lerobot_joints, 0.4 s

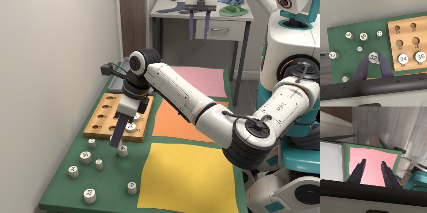R joints 122 53 -98 104 -63 99 -48, 414 -236 999, -1 9 -100, -98 -18 0, 50. L joints 90 71 -75 101 -100 90 39, 514 416 920, 34 6 -94, 18 -98 0, 31. Torso joints 254. Base. Camera 200 1015 1468, 25 -80 -55, -95 -30 0
{"right_j1.pos": 122.1, "right_j2.pos": 53.0, "right_j3.pos": -98.1, "right_j4.pos": 103.7, "right_j5.pos": -63.3, "right_j6.pos": 99.0, "right_j7.pos": -47.6, "right_grip.pos": 39, "left_j1.pos": 90.2, "left_j2.pos": 71.2, "left_j3.pos": -74.8, "left_j4.pos": 101.2, "left_j5.pos": -99.9, "left_j6.pos": 89.8, "left_j7.pos": 38.9, "left_grip.pos": 24, "t1.pos": 254.0, "forward.pos": 0.0, "left.pos": 0.0, "turn_left.pos": 0.0}

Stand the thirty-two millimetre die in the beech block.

{"right_j1.pos": 122.0, "right_j2.pos": 53.0, "right_j3.pos": -98.1, "right_j4.pos": 103.7, "right_j5.pos": -63.3, "right_j6.pos": 98.9, "right_j7.pos": -47.6, "right_grip.pos": 39, "left_j1.pos": 90.2, "left_j2.pos": 57.9, "left_j3.pos": -75.0, "left_j4.pos": 100.7, "left_j5.pos": -103.0, "left_j6.pos": 92.6, "left_j7.pos": 50.8, "left_grip.pos": 20, "t1.pos": 254.1, "forward.pos": 0.0, "left.pos": 0.0, "turn_left.pos": 0.0}
